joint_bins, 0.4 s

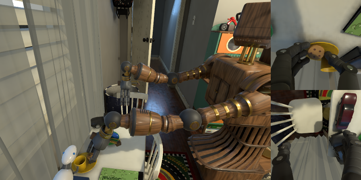R joints 71 -14 39 -5 -111 -78, 733 -81 619, 0 0 -100, 0 100 0, 126, tips 0 -75 145, 23 74 147, 0 74 147, -23 74 147. L joints 66 7 30 3 -68 -89, 853 335 520, 45 5 -89, -12 99 -1, 42, tips 0 31 145, 23 -23 146, 0 -29 147, -23 -22 146. Torso joints 325. Camera 647 820 1104, 2 -91 -42, -100 -4 4

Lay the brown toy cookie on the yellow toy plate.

129 128 126 128 129 128 255 128 128 128 128 128 128 128 128 128 128 128 128 128 128 128 128 128 128 86 128 132 129 128 128 128 128 124 129 128 128 128 128
